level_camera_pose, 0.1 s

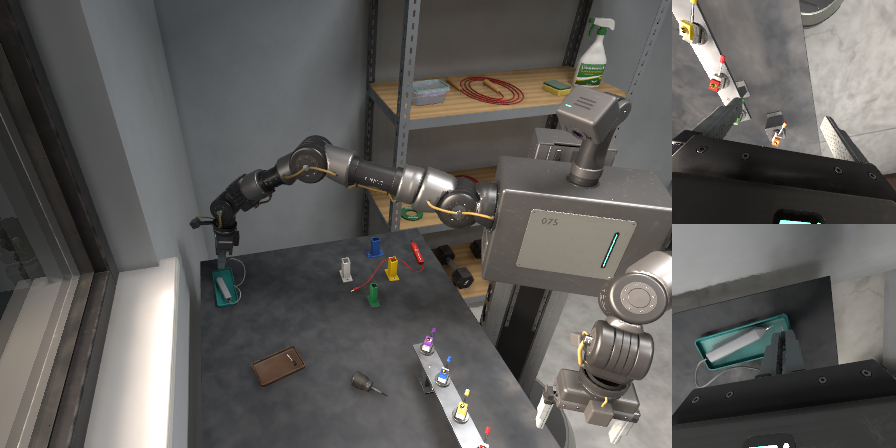R -359 931 1096, -21 98 -5, -25 0 97, 7. L 419 767 456, 0 100 0, 97 0 -24, 110. Base. Camera 975, 0 58 81, 100 1 0
R410733524479598495475500597007 L605692364500600500597500476110 B500500500

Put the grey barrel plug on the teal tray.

R410733524479598495476500597000
